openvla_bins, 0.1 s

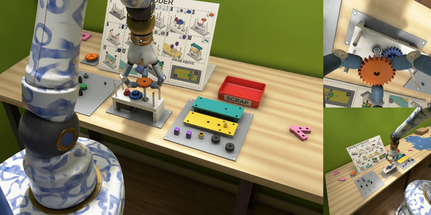R -52 -72 1032, 1 75 66, -85 -35 40, 45, tips 0 -31 134, 26 15 133, -26 16 133. Base. Camera 694, -1 -79 -62

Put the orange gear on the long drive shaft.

128 129 129 128 128 128 54 128 128 128 128 128 128 128 128 128 128 128 128
